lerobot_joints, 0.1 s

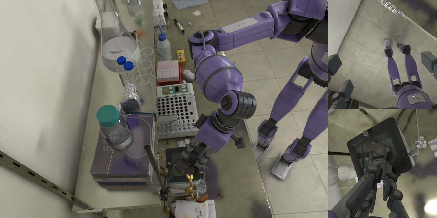R joints 98 58 -53 95 -124 99 -47, 720 -179 1069, 45 -23 -86, -89 -20 -42, 6. L joints 155 72 -90 101 129 -102 64, 476 111 1303, 0 0 -100, 0 -100 0, 128. Torso joints 436. Camera 961 14 1787, -36 -45 -82, -67 74 -11
{"right_j1.pos": 97.7, "right_j2.pos": 57.9, "right_j3.pos": -52.7, "right_j4.pos": 95.2, "right_j5.pos": -123.8, "right_j6.pos": 98.7, "right_j7.pos": -46.6, "right_grip.pos": 5, "left_j1.pos": 155.0, "left_j2.pos": 71.8, "left_j3.pos": -90.2, "left_j4.pos": 100.7, "left_j5.pos": 128.5, "left_j6.pos": -102.4, "left_j7.pos": 63.6, "left_grip.pos": 100, "t1.pos": 435.8}

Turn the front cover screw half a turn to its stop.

{"right_j1.pos": 98.1, "right_j2.pos": 56.6, "right_j3.pos": -52.7, "right_j4.pos": 93.9, "right_j5.pos": -124.3, "right_j6.pos": 100.9, "right_j7.pos": -41.6, "right_grip.pos": 0, "left_j1.pos": 155.0, "left_j2.pos": 71.8, "left_j3.pos": -90.2, "left_j4.pos": 100.7, "left_j5.pos": 128.5, "left_j6.pos": -102.4, "left_j7.pos": 63.6, "left_grip.pos": 100, "t1.pos": 435.8}
